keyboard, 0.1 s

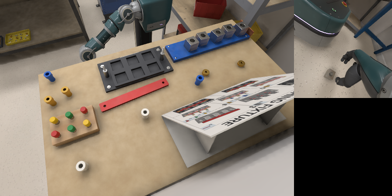R -175 1207 629, 0 100 0, 96 0 28, 56, tips 15 11 124, 24 82 125, 7 82 125, -9 40 66, -21 39 59. Base. Camera 1386, 0 89 46, 100 0 0

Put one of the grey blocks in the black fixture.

> f5 x1
